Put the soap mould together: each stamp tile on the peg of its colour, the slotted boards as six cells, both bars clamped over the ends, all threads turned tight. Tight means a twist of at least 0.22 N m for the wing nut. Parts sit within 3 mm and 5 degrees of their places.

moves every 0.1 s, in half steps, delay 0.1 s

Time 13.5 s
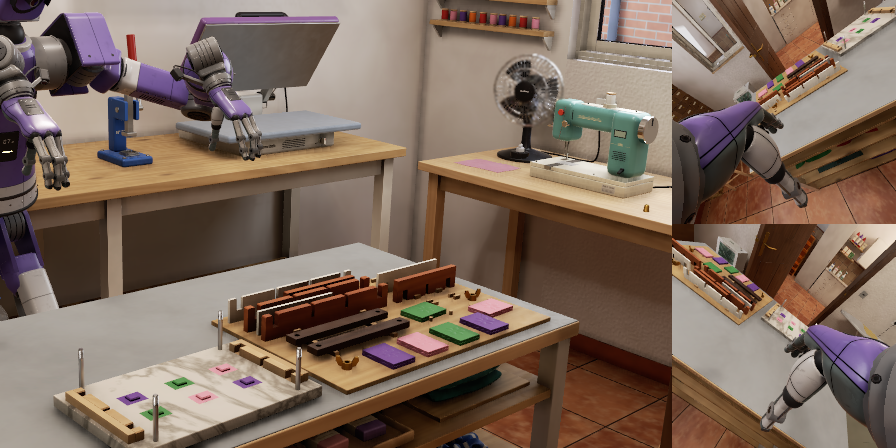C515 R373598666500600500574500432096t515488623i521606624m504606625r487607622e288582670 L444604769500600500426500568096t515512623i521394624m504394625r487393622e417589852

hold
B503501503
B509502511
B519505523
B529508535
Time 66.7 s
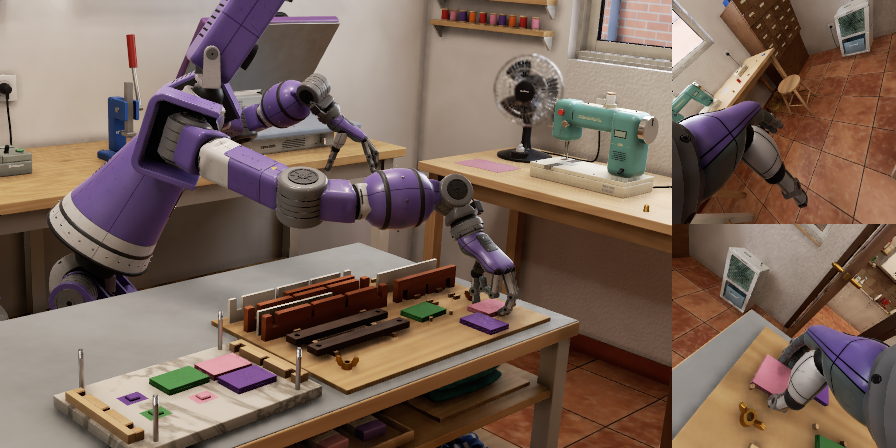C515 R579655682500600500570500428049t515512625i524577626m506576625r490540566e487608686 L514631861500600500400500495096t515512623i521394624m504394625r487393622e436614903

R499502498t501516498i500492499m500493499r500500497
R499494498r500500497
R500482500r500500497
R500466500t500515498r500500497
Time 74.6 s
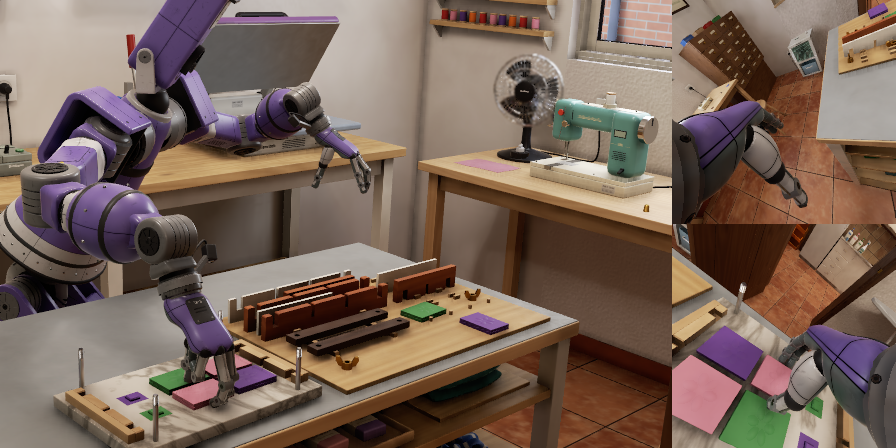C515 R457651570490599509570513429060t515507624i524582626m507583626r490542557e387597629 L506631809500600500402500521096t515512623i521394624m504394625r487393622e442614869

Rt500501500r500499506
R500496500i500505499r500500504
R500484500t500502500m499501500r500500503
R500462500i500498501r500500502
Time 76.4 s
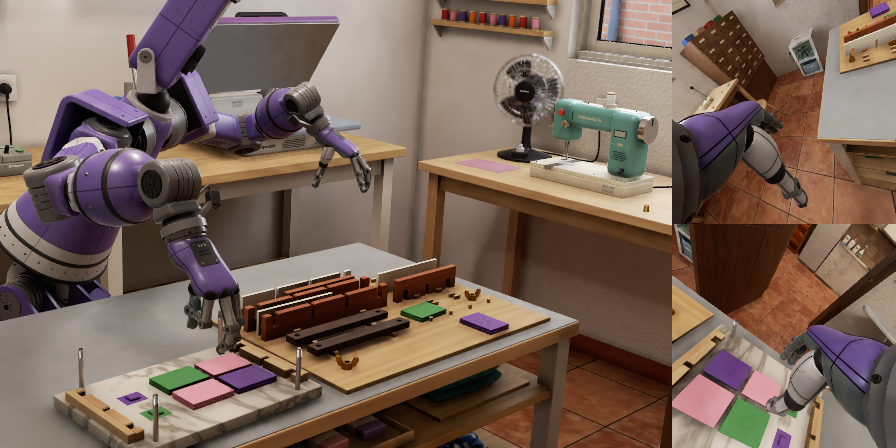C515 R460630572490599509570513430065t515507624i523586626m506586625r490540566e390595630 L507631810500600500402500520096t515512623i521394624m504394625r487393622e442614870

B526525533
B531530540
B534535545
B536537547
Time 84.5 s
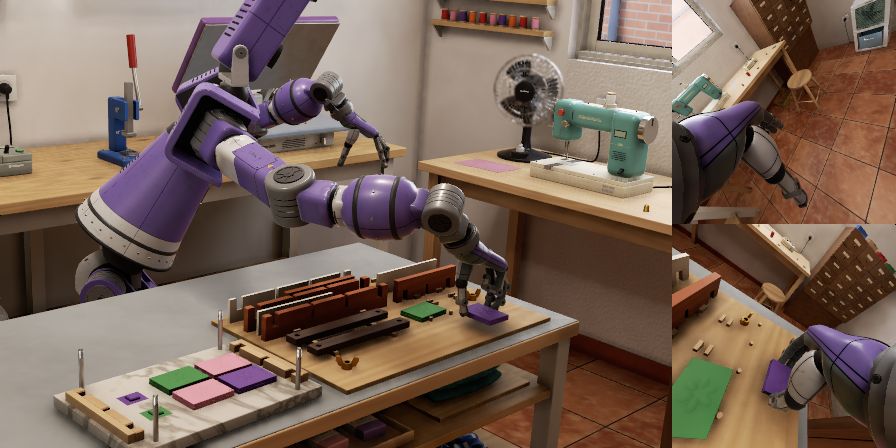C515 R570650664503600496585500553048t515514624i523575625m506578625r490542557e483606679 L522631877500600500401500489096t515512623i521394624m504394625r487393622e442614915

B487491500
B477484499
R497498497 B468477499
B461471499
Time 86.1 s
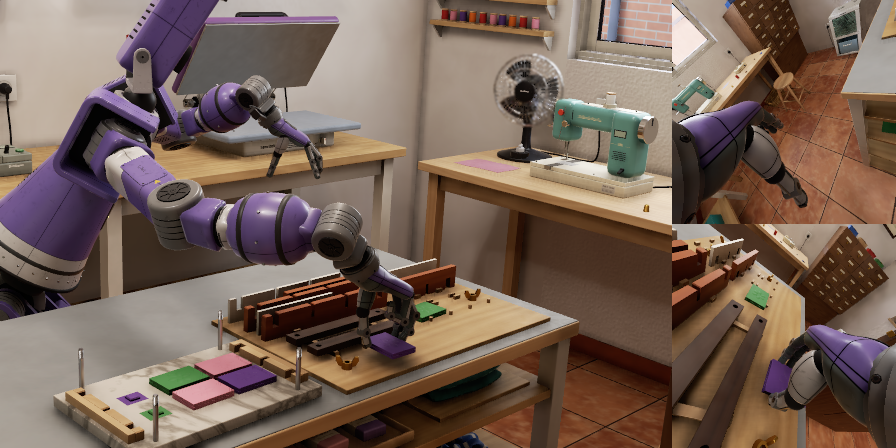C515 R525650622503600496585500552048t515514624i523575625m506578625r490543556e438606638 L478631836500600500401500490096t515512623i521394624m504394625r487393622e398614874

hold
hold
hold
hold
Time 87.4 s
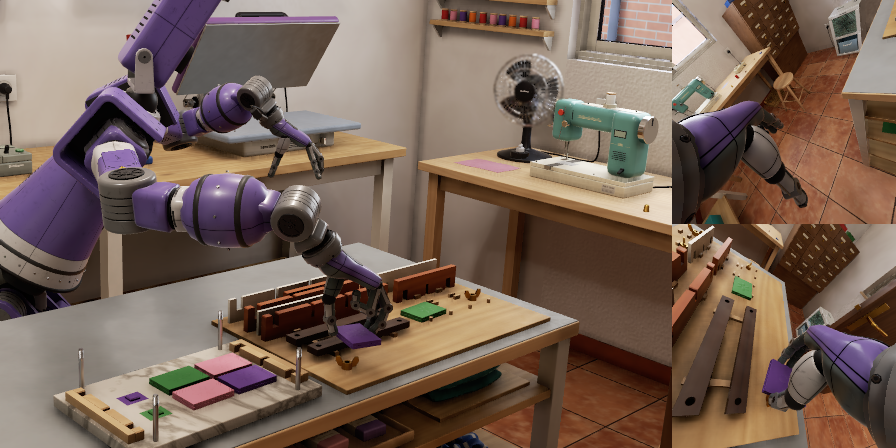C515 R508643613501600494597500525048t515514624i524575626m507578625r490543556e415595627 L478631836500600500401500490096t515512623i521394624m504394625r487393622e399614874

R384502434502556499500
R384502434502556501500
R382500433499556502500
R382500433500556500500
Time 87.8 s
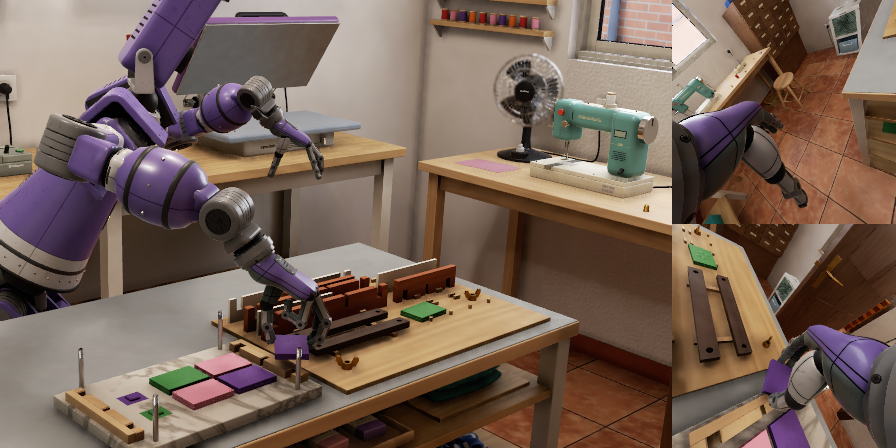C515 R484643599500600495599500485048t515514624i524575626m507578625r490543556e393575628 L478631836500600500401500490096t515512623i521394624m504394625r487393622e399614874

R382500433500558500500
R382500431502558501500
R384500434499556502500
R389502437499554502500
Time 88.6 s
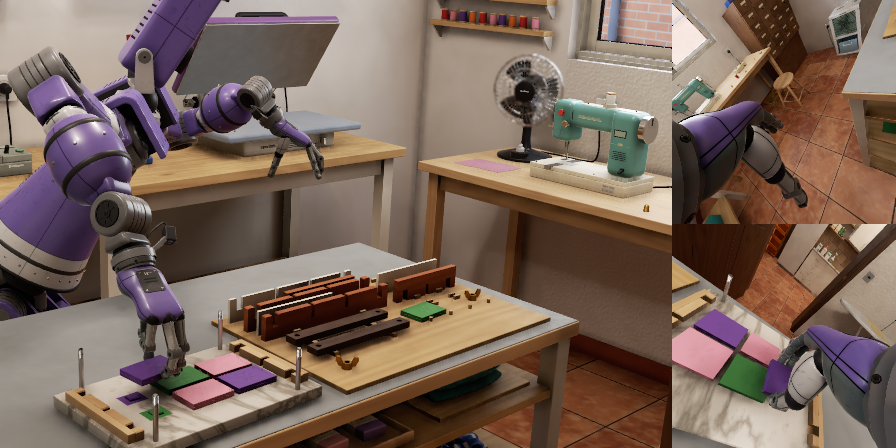C515 R438644573497600497560500420048t515514624i524575626m507578625r490543556e384553638 L478631836500600500401500490096t515512623i521394624m504394625r487393622e399614874

R493518496499504502500t502515498
hold
hold
R500500500
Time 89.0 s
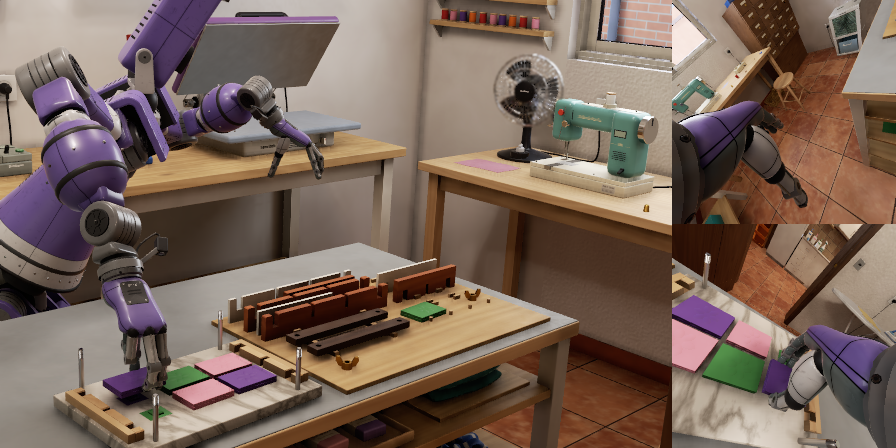C515 R435647571496600497555500417048t515514624i524575626m507578625r490543556e387553637 L478631836500600500401500490096t515512623i521394624m504394625r487393622e399614874

hold
hold
R502500501
hold
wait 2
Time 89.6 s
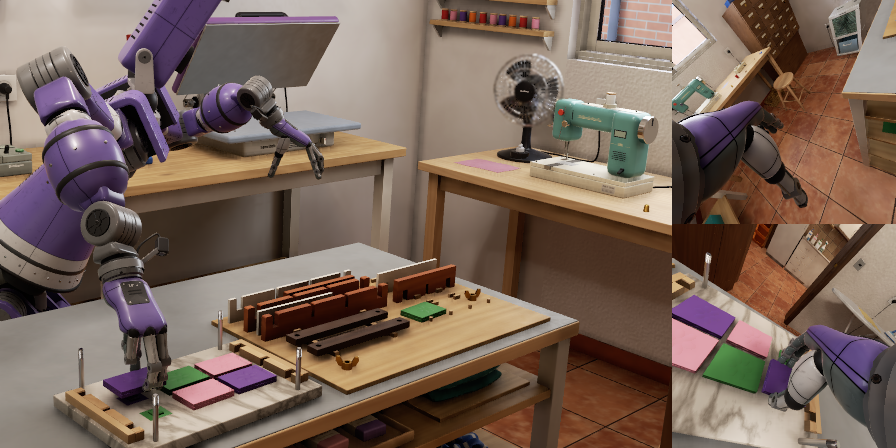C515 R435648571496600497555500417048t515514624i524575626m507578625r490543556e387553637 L478631836500600500401500490096t515512623i521394624m504394625r487393622e399614874

R499508498500498500500
R497516495500496500500
R497518495
R499514498498498499500
R500512500
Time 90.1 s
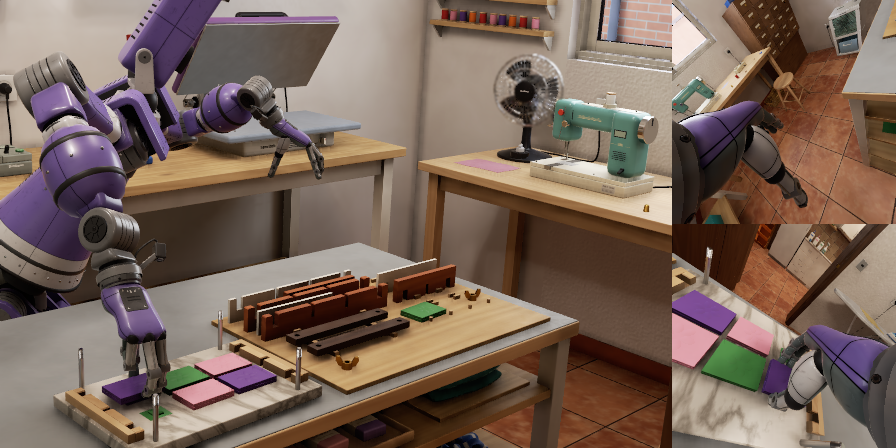C515 R435650570496600497557500418048t515514624i524575626m507578625r490543556e386555636 L478631836500600500401500490096t515512623i521394624m504394625r487393622e399614874

R500510500
R498506499
hold
R500502500
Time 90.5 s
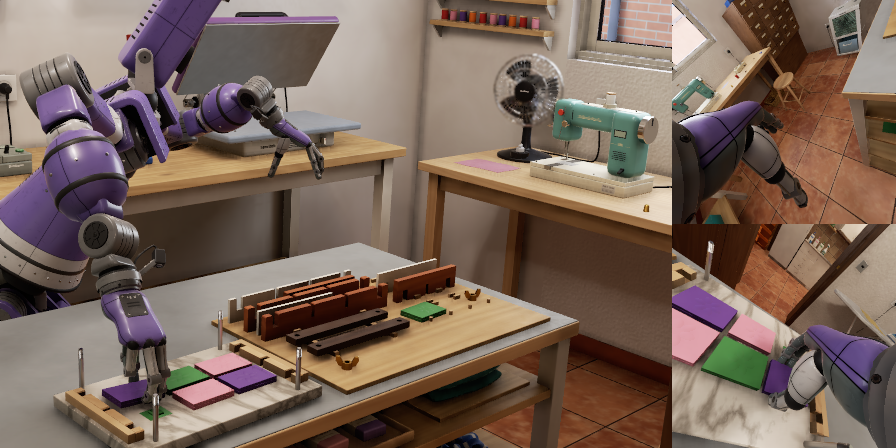C515 R435652570496600496557499418048t515514624i524575626m507578625r490543556e388555636 L478631836500600500401500490096t515512623i521394624m504394625r487393622e399614874

hold
Rt501511499i499493499m500495500
Rt500504500i500498500m500498500
Rt500499500i500501500m500501500
Rt500499500i500501500
Rt500499500i500502500m500502500
Rt500498500i500503500m500503500
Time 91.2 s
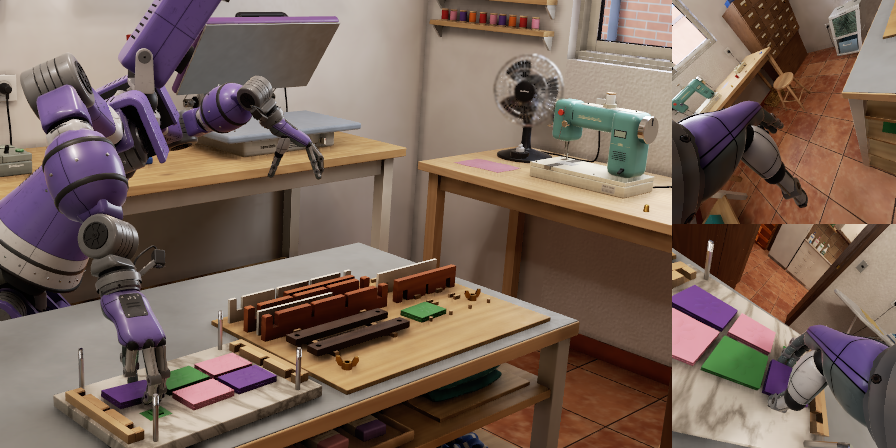C515 R435652570496600496557499418052t515512624i524577626m507580625r490543556e389555636 L478631836500600500401500490096t515512623i521394624m504394625r487393622e399614874

Rt500495500i500507500m500506500r500499502
Rt500495500i500510500r500499505
Rt500498500r500498506
Ri499503499r500498506
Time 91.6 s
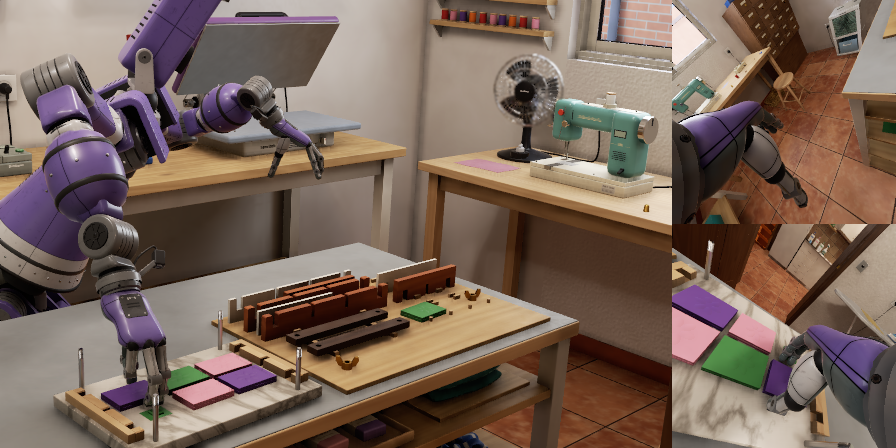C515 R435652570496600496557499418063t515507624i524585626m507585625r490542559e389555636 L478631836500600500401500490096t515512623i521394624m504394625r487393622e399614874

R500496500r500499505
R500482500i500499500
R502464501r500500502
R508446508
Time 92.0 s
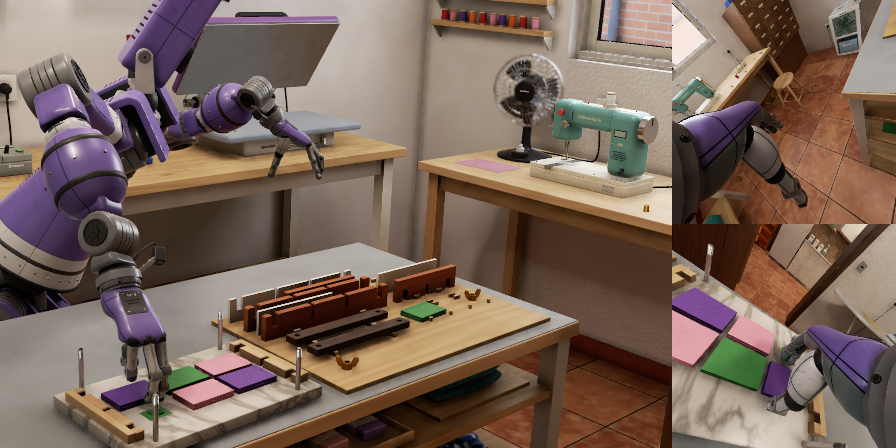C515 R435650570496600496557499418063t515508624i524586625m507586625r490540565e387555636 L478631836500600500401500490096t515512623i521394624m504394625r487393622e399614874

R520436518e481470522
R543448539502498501500e518456526
R566468560502496501500e560444531
R587486576501496498500
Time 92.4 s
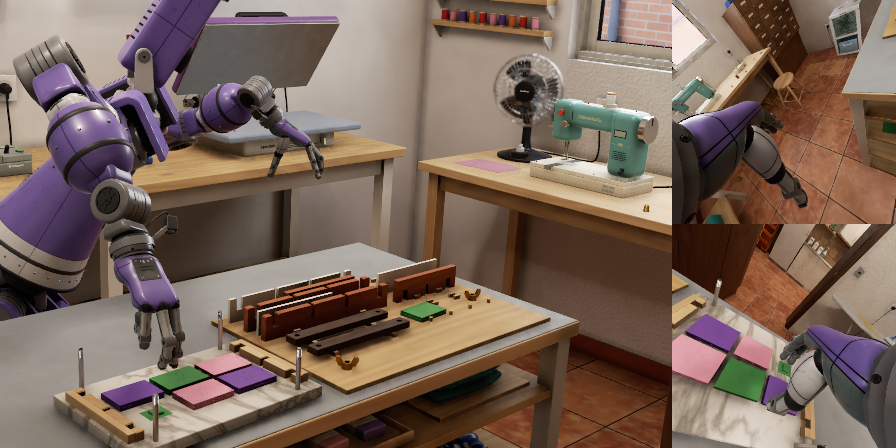C515 R441639575496600497558499418063t515508624i524586626m507586625r490540566e385549640 L478631836500600500401500490096t515512623i521394624m504394625r487393622e399614874

R592498580501496498500e630442549
R579508574502494499500e603466541
R567510565e534492512
R560508559502498499500e481512486
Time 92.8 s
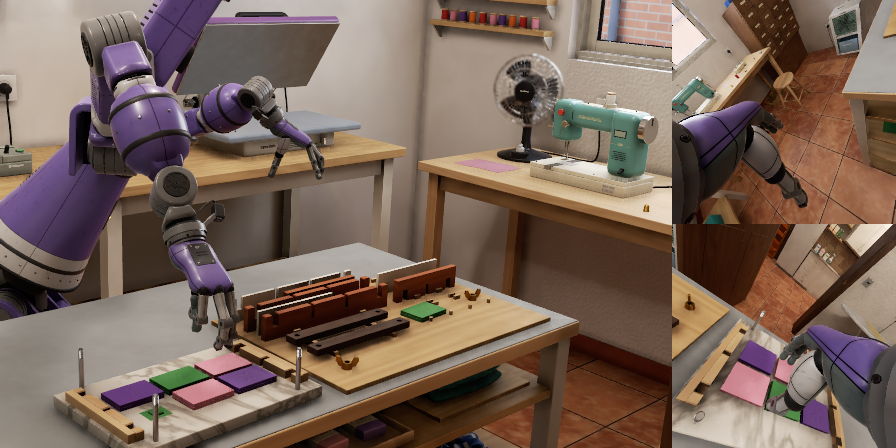C515 R458638591496600497561499421063t515508624i524586626m507586625r490540566e408538649 L479631836500600500401500490096t515512623i521394624m504394625r487393622e399614874

R571504564502496499500e476522475
R585504576e489528472
R591504582501496498500
R595504585501494498500
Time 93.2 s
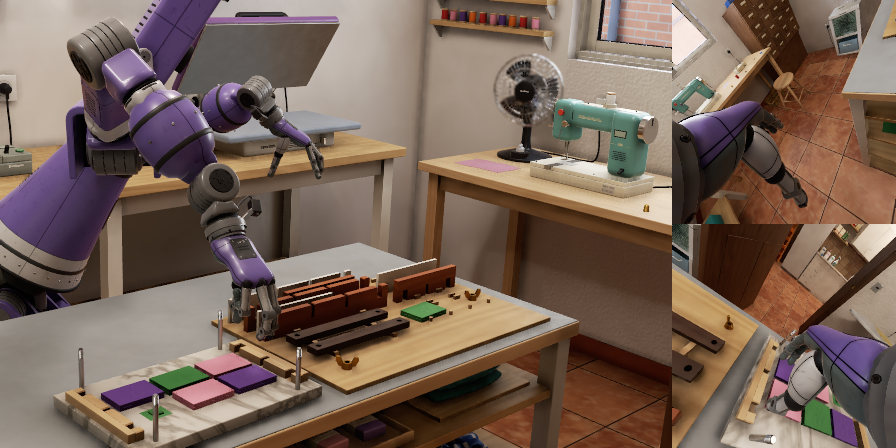C515 R474639606497600498563500422063t515508624i524586626m507586625r490540566e406541646 L478631836500600500401500490096t515512623i521394624m504394625r487393622e399614874

R591506584
R594506587502494499500e566520502
R595506585e572516510
R595504585501494498500e579516520
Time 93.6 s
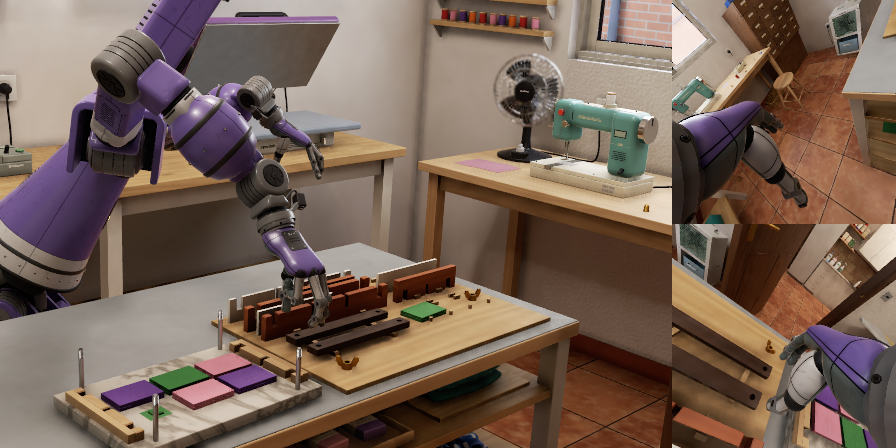C515 R492641623498600498565500424063t515508624i524586626m507586625r490540566e416546644 L478631836500600500401500490096t515512623i521394624m504394625r487393622e399614874

R595506585501494498500e579520522
R595504585502494499500e574528519
R595504585502496499500e575530523
R595504585501494498500e575536527
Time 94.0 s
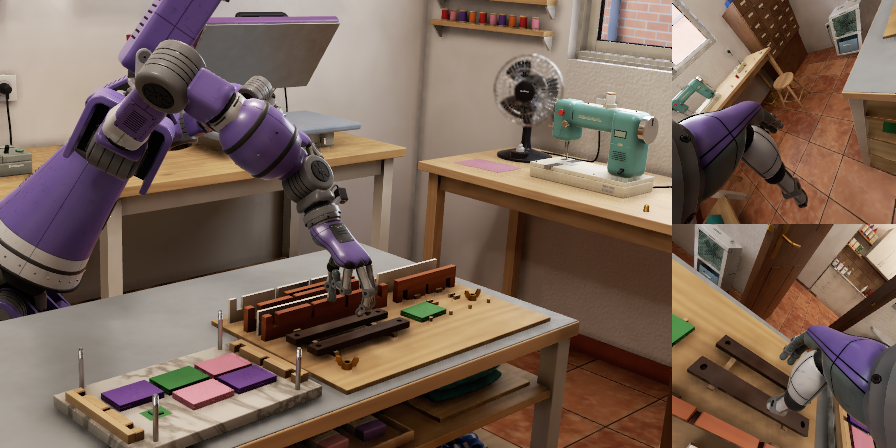C515 R512641641498600499568500427063t515508624i524586626m507586625r490540566e432550648 L478631836500600500401500490096t515512623i521394624m504394625r487393622e399614874

R594506587501494496500e573546527
R595504585501494496500e570556526
R595504585503494497500e569562530
R591504584e568564538
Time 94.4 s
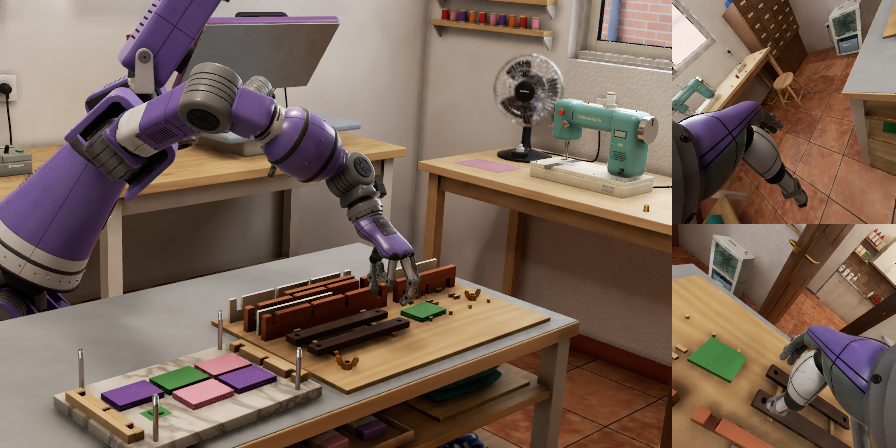C515 R531643659499600499571500429063t515508624i524586626m507586625r490540566e448559655 L478631836500600500401500490096t515512623i521394624m504394625r487393622e399614874

R584506578501496498500e561562542
R569510563501496498500e552554544
R545518540e535542531
R522522519e515528513
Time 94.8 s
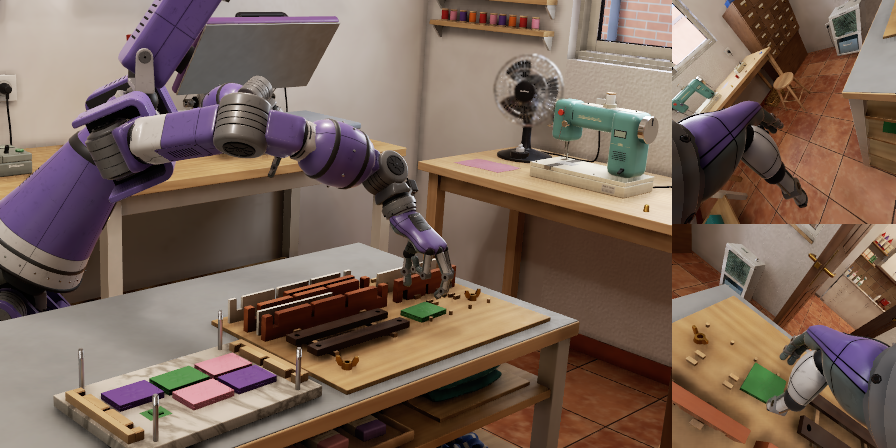C515 R547645674499600500572501431063t515508624i524586626m507586625r490540566e461572663 L478631836500600500401500490096t515512623i521394624m504394625r487393622e399614874

R507516504e504514501
R502508501501498498500
hold
hold
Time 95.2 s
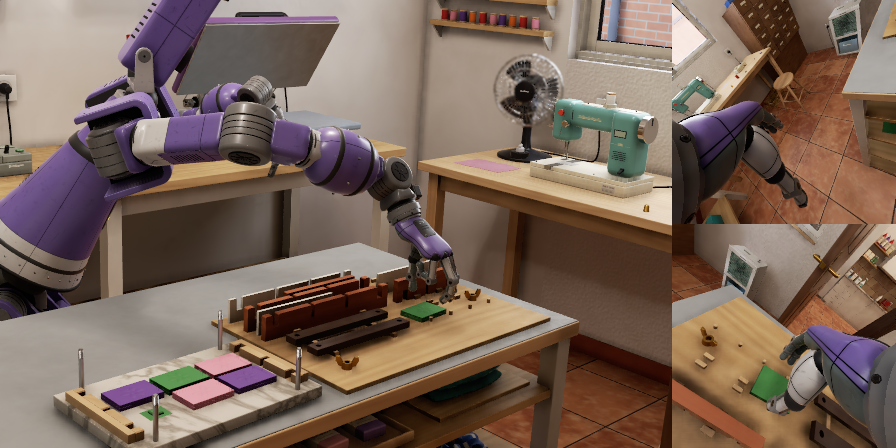C515 R548647675500600500573500431063t515508624i524586626m507586625r490540566e463576665 L478631836500600500401500490096t515512623i521394624m504394625r487393622e398614874

R498510499
R498522499
R498532499
R500532500
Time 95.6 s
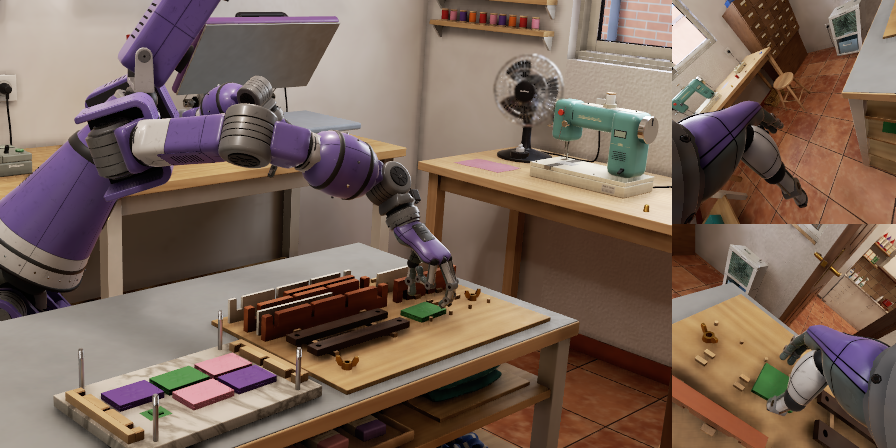C515 R548650675500600500573500431063t515508624i524586626m507586625r490540566e463576665 L478631836500600500401500490096t515512623i521394624m504394625r487393622e398614874

R500528500
R500520500
R501510498
R500504500
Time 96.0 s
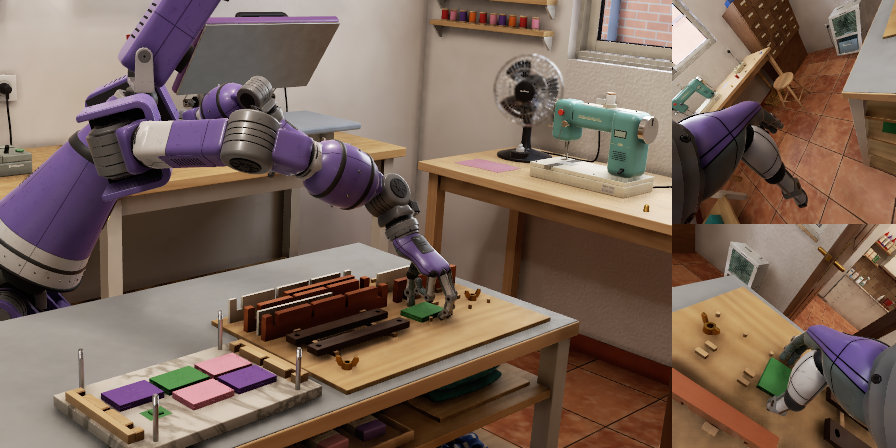C515 R548655675500600500573500431063t515508624i524586626m507586625r490540566e464579666 L478631836500600500401500490096t515512623i521394624m504394625r487393622e398614874

hold
hold
Rt500505500i500496500m500495500
hold
Rt500505500
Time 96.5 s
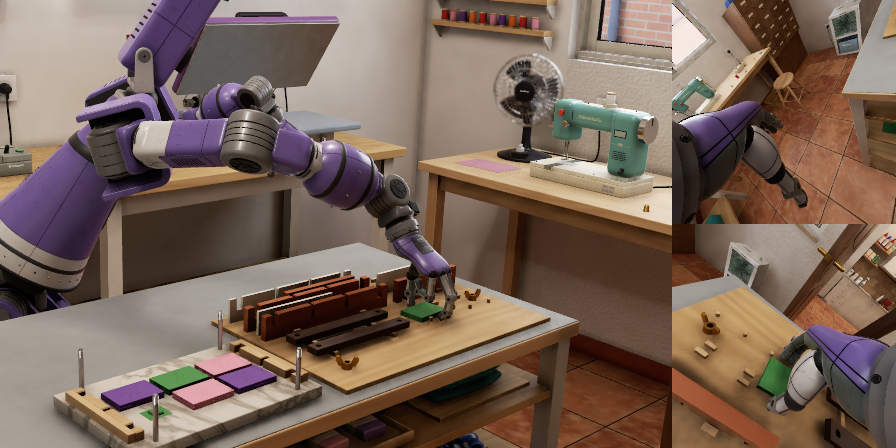C515 R548655674500600500573500431062t515509624i524586626m507585625r490540566e464579666 L478631836500600500401500490096t515512623i521394624m504394625r487393622e398614874

Rt500504500i500496500m500495500
Rt500504500i500495500m500495500
Rt500499500m500495500
Ri499495500m500495500
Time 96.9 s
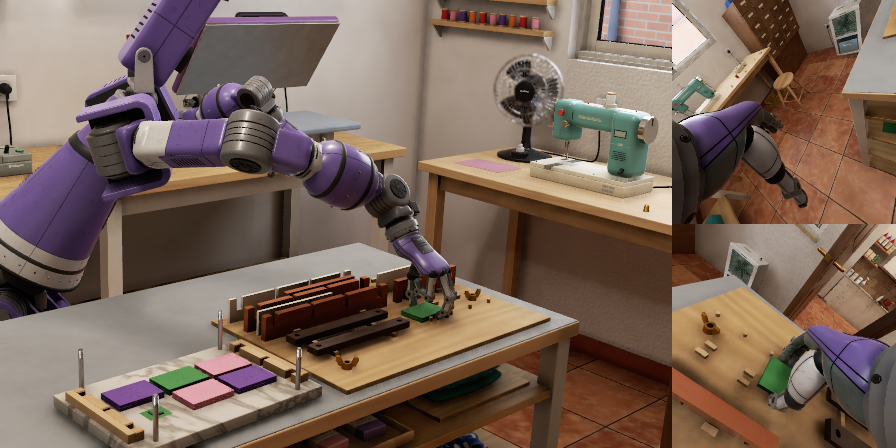C515 R548655675500600500573500432052t515513624i524582626m507579625r490540566e464579666 L478631836500600500401500490096t515512623i521394624m504394625r487393622e398614874

Ri499495500m500501500
Ri500495500
Ri500495500m500502500
Ri500494500
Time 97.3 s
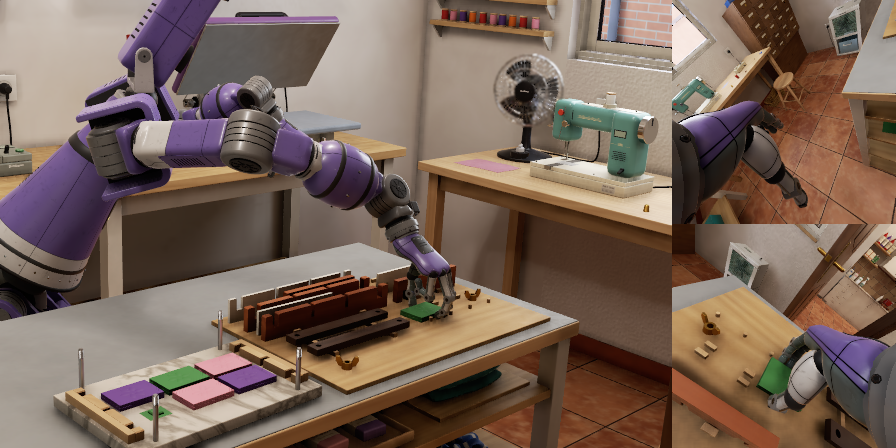C515 R548655675500600500573500431052t515511624i524578626m507578625r490540566e464579666 L478631836500600500401500490096t515512623i521394624m504394625r487393622e398614874

Ri500494500
Rt500503500i500498499m500499500
Rt500509499i499496499m500496499r500500499
Rt501515499i499494499m499494499r500500497
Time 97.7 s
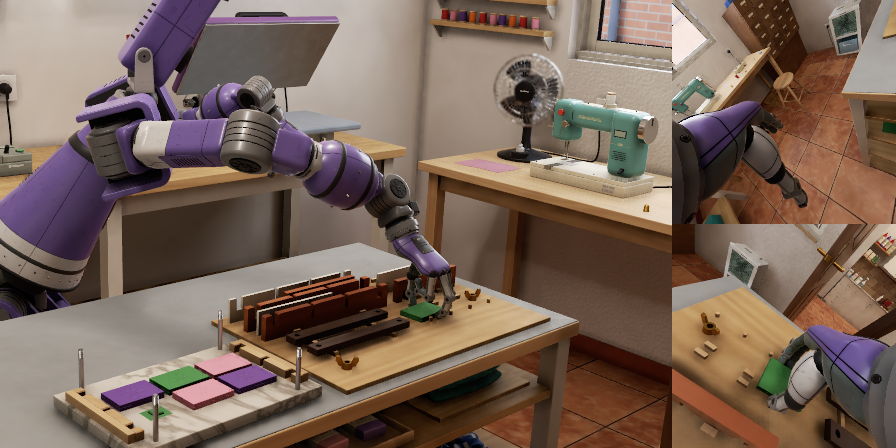C515 R548655674500600500573500431051t515511624i524576626m507579625r490540566e464579666 L478631836500600500401500490096t515512623i521394624m504394625r487393622e398614874

Rt501516498i499492499m499494499
R501496498i499490499m500493499r500500497
R501486498t501515498r500500497
R500470500
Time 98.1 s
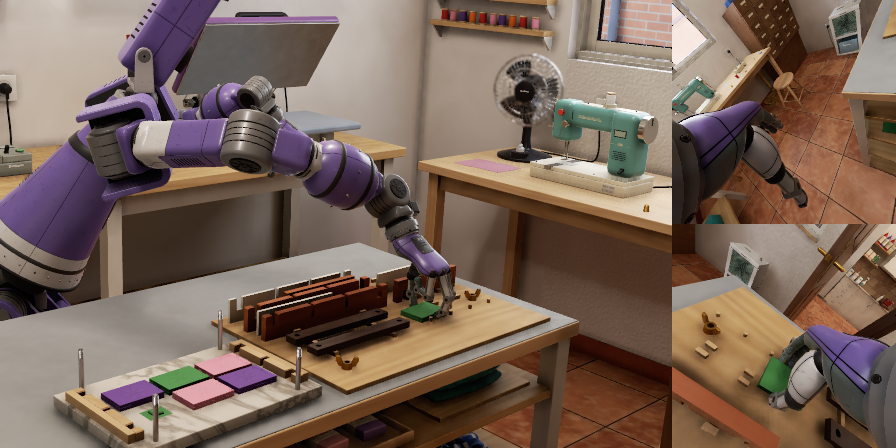C515 R548655675500600500573500432047t515514624i524576626m506577625r490540563e464579666 L478631836500600500401500490096t515512623i521394624m504394625r487393622e398614874

R500458500r500500497
R500458500
R500466500r500501497
R500480500
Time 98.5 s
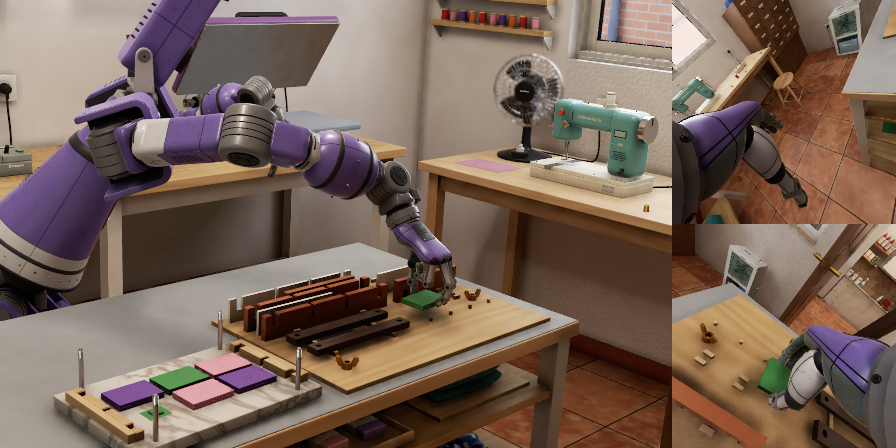C515 R548648674500600500573500432047t515514624i524576626m507576625r490540559e463576665 L478631836500600500401500490096t515512623i521394624m504394625r487393622e398614874

hold
R500498500r500501499
hold
hold
Rr500501499 B499499496
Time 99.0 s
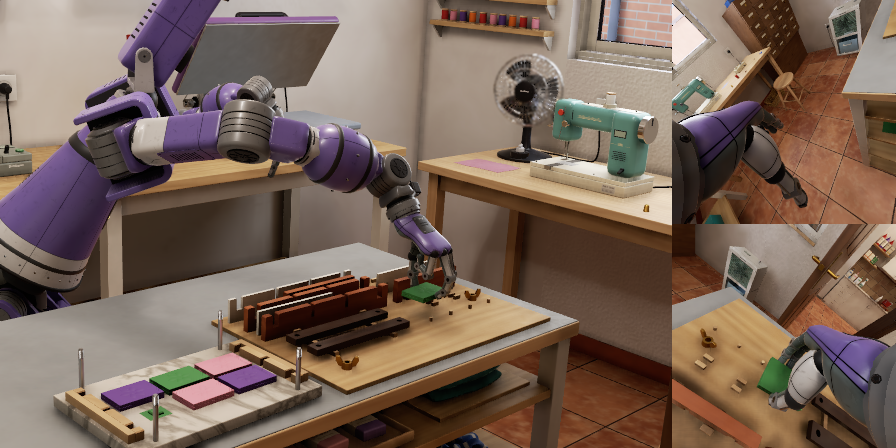C515 R548646674500600500573500432047t515514624i524576626m507576625r490542557e462574665 L478631836500600500401500490096t515512623i521394624m504394625r487393622e398614874

B495495483
B489490465
B483486447
B478483436
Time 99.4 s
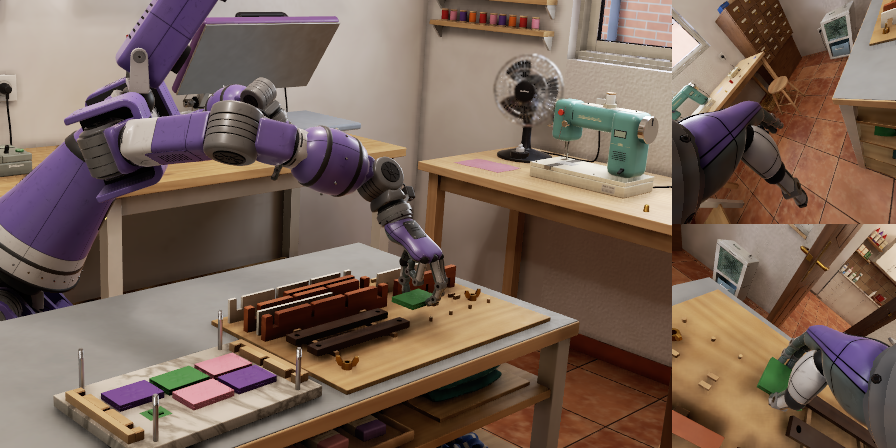C515 R541646661500600500568500427047t515514624i524576626m507576625r490543556e457574659 L482631827500600500400500496096t515512623i521394624m504394625r487393622e402614871

B477482433
B478483435
B482486445
B487489460
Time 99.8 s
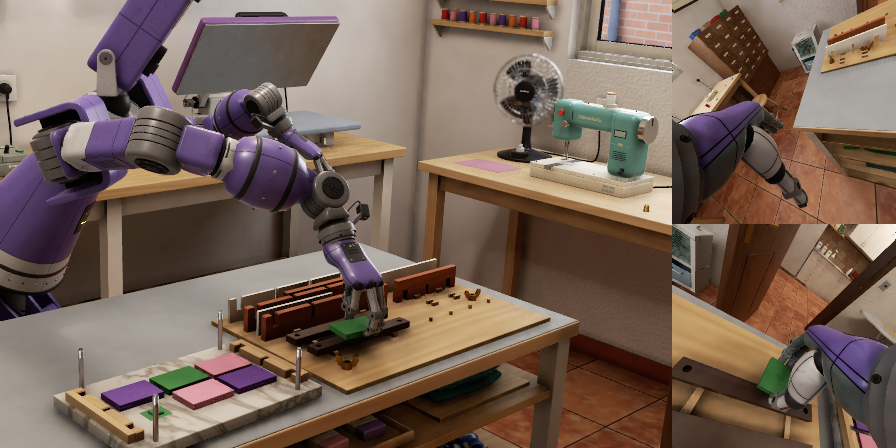C515 R512646622500600501553500415047t515514624i524576626m507576625r490543556e430574637 L485631797500600500401500515096t515512623i521394624m504394625r487393622e416614855

B493494478
hold
hold
hold
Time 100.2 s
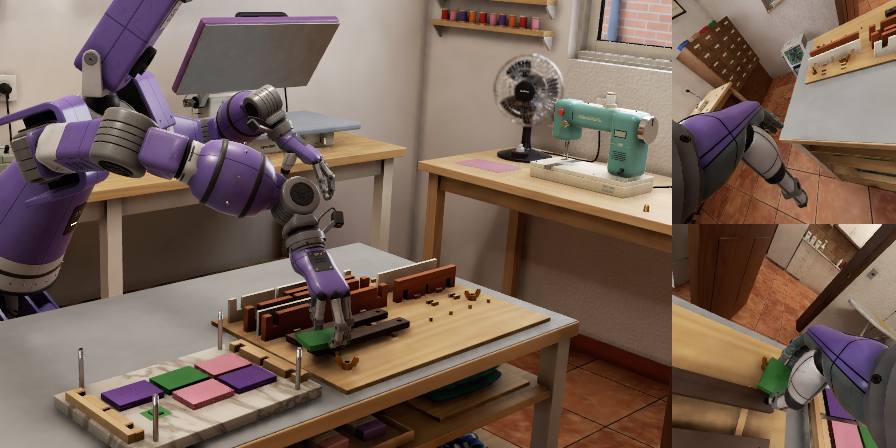C515 R502646613500600501549500413047t515514624i524576626m507576625r490543556e417574629 L485631788500600500402500521096t515512623i521394624m504394625r487393622e421614848

hold
hold
hold
hold
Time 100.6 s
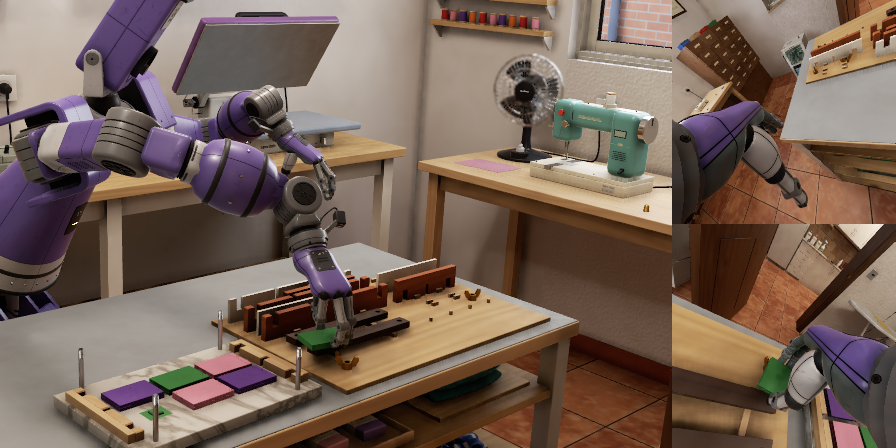C515 R502646613500600500549500413047t515514624i524576626m507576625r490543556e418574630 L485631788500600500402500520096t515512623i521394624m504394625r487393622e421614849

R500482500
R498460499
R492440492
R479436479502498501500
